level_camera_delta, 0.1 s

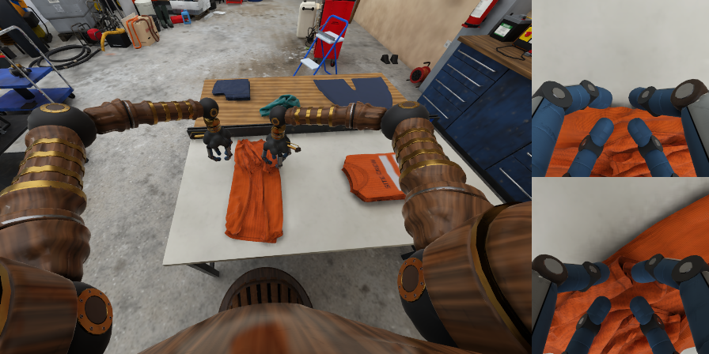R 54 737 618, 0 100 0, -97 0 -24, 39, tips 0 -30 179, 30 0 179, 0 29 179, -29 0 179. L -231 713 636, 0 100 0, -78 0 62, 32, tips 0 26 178, 26 0 178, 0 -25 178, -26 0 178. Base. Head -5 55. Camera 815, 0 82 57, 100 0 0

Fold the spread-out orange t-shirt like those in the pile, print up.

R496510507501513500499t500500500i500500500m500500500r500500500 L501500500500500500499t500501501i502500501m500497501r498500501 E499500
